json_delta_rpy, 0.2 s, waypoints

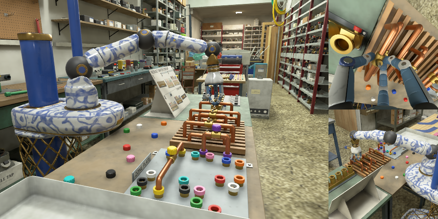R 629 256 95, 11 -7 -99, -1 -100 7, 11, tips 0 -29 146, 6 3 146, -4 2 146. Base. Camera 734 -857 338, -30 92 -24, 95 31 -1

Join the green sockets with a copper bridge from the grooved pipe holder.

{"arm": {"position": {"x": -0.4, "y": -5.8, "z": 35.8}, "grip": 0.15, "thumb": {"thumb_x": 0.0, "thumb_y": 19.9, "thumb_z": -8.4}, "index": {"index_x": -24.8, "index_y": -12.9, "index_z": -19.9}, "middle": {"middle_x": 25.8, "middle_y": -14.8, "middle_z": -22.1}}, "base": {"forward": -0.1, "left": 0.0, "turn_left": 0.0}}
